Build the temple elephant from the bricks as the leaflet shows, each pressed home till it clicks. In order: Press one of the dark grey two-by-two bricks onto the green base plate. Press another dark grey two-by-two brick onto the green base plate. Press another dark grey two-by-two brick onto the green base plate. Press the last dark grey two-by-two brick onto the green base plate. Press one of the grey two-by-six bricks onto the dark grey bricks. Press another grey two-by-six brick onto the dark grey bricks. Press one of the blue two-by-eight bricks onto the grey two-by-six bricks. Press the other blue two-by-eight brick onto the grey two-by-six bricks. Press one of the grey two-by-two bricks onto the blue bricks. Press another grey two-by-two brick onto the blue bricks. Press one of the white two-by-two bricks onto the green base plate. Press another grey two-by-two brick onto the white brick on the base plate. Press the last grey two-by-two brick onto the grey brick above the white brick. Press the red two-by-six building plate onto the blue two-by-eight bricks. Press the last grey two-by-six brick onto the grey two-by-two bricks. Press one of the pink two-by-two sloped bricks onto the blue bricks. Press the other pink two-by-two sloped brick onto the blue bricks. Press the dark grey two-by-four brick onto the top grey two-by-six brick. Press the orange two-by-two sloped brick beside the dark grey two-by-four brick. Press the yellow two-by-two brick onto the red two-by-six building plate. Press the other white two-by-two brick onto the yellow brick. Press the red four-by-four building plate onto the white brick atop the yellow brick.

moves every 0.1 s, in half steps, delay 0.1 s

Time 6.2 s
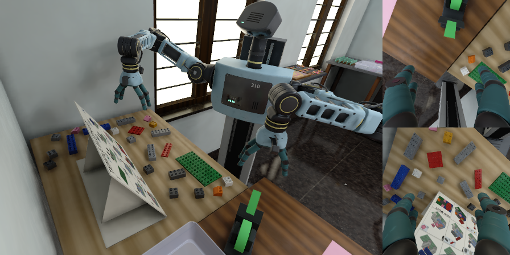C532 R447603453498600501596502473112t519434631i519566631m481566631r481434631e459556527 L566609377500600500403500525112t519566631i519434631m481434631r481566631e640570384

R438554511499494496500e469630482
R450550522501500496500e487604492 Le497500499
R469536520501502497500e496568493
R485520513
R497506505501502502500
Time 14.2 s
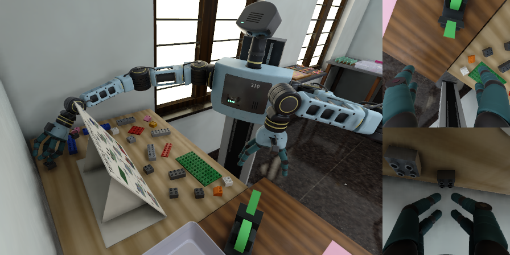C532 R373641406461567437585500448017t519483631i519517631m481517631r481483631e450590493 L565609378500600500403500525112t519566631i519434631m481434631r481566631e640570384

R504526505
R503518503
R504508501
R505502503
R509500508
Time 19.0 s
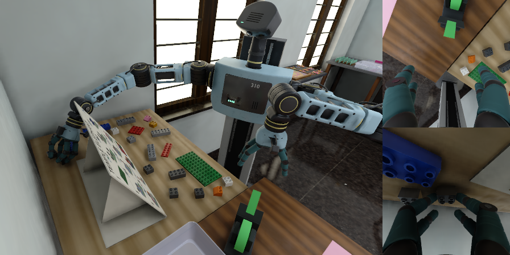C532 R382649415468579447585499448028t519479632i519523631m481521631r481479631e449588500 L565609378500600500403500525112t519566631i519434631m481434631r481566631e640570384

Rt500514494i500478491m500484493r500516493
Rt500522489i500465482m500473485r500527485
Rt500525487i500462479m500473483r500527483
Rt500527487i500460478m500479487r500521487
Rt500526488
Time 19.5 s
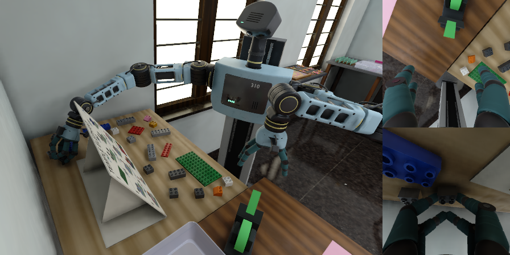C532 R382649415468579447585499448025t519481630i519522631m481505625r481495625e449588500 L565609378500600500403500525112t519566631i519434631m481434631r481566631e640570384

Rm500480488r500520488
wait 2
R503478501
R503458503500496500500
R507434508500484500500
R514422517500466500500
R526416536500442500500
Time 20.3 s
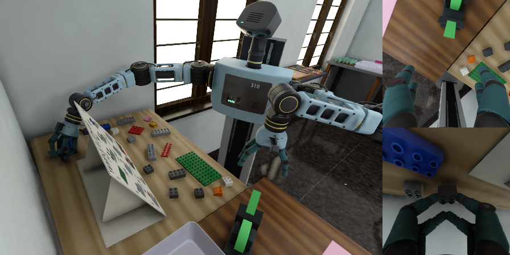C532 R382643415470579446587500451024t519482630i519522631m481505626r481495626e449586501 L565609378500600500403500525112t519566631i519434631m481434631r481566631e640570384

R538416555499424498500
R547424569499410498500
R552436572499404498500
R555448573499400498500
R557456572499400498500
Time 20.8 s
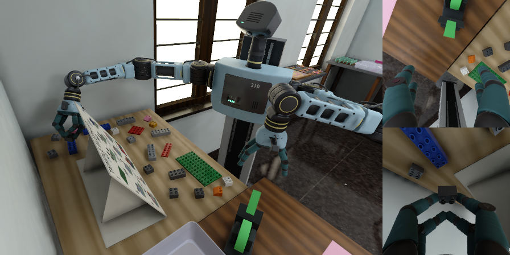C532 R389628425498579439600499496024t519482630i519522631m481505626r481495626e449583508 L565609378500600500403500525112t519566631i519434631m481434631r481566631e640570384

R559462574501400496500
R560466576501400496500
R567468577501398497500
R573468578501400497500
R581468575504408499500e501474516 Le496500499
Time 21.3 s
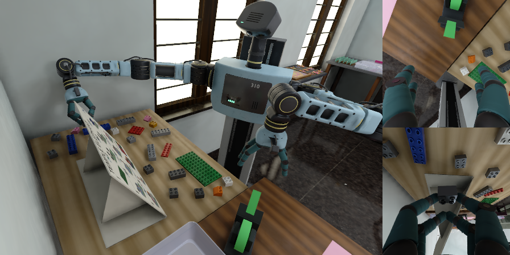C532 R402620441541579454576498565024t519482630i519522631m481505626r481495626e449581499 L565609378500600500403500525112t519566631i519434631m481434631r481566631e640570384

R588470571504418499500e502464552
R602480564503442497500e506476592
R618490549503464495500e514500609
R634502518t500525489i500460477
R644512486501492497500
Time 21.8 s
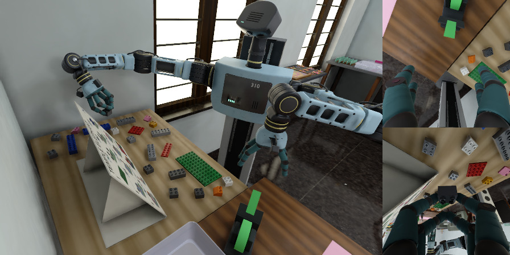C532 R423613457559580487525497597024t519482630i519522631m481505626r481495626e450576513 L565609378500600501403500525112t519566631i519434631m481434631r481566631e640570384

R642524451
R633532424
R624542408
R617552404
R606566412
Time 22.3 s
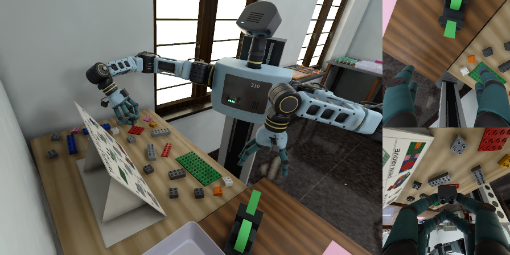C532 R452619446560580490521496598024t519481630i519522631m481505626r481495626e451579520 L565609378500600500403500525112t519566631i519434631m481434631r481566631e640570384

R593578424
R567578447e494500456
R540570468e496502468
R520546485e498500482
R509524495
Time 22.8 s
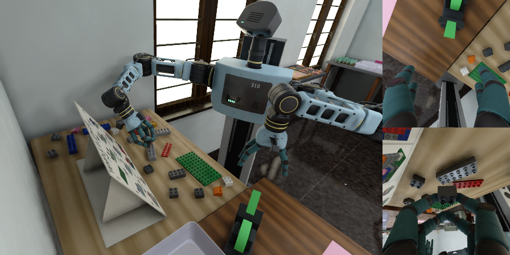C532 R469634430561579490521496598024t519481630i519522631m481505626r481495626e449579510 L565609377500600500403500525112t519566631i519434631m481434631r481566631e640570384

hold
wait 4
R501500502
hold
hold
hold
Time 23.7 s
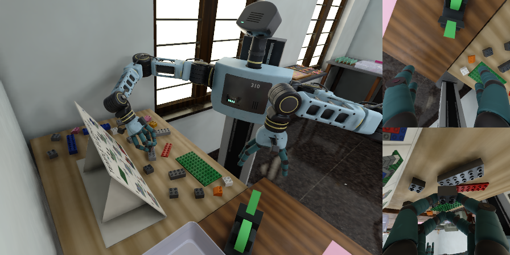C532 R470638429560579490521496598024t519481630i519522631m481505626r481495626e449579509 L565609378500600500403500525112t519566631i519434631m481434631r481566631e640570384

B499504500
B498515500
B496529500
B495536501
B495533501
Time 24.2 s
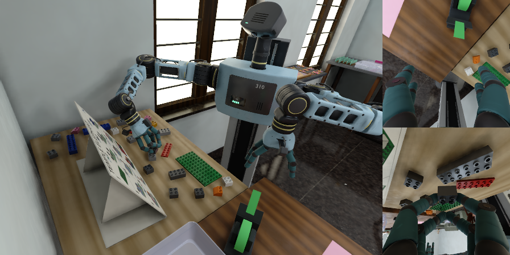C532 R475638428561579490522496598024t519481630i519522631m481505626r481495626e455579508 L570609376501600500403501525112t519566631i519434631m481434631r481566631e646570382

B497519501
hold
Rt500524490i500459476
hold
hold
